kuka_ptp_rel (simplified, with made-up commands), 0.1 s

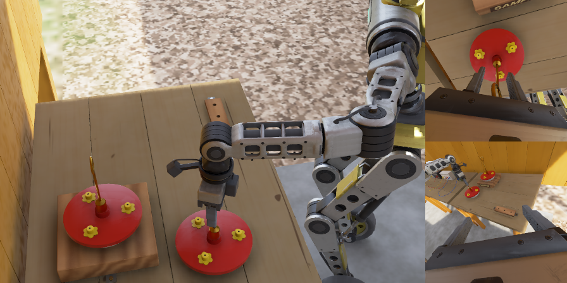R joints 58 42 -14 139 -90 84 22, 341 -83 357, 42 78 -47, 87 -49 -4, 110. L joints -36 101 28 73 -80 85 -12, 379 591 141, 1 0 -100, 0 -100 0, 48. Torso joints 414. Base. Camera 214 1278 1022, 18 -70 -69, -97 -25 0

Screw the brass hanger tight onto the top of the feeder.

R: PTP_REL {A1 0.26, A2 -0.14, A3 -0.25, A4 -0.03, A5 -0.13, A6 0.06, A7 0.17}
L: PTP_REL {A1 -0.62, A2 0.01, A3 -0.16, A4 -0.17, A5 0.23, A6 -0.82, A7 -3.07}
L: GRIP(11.8)
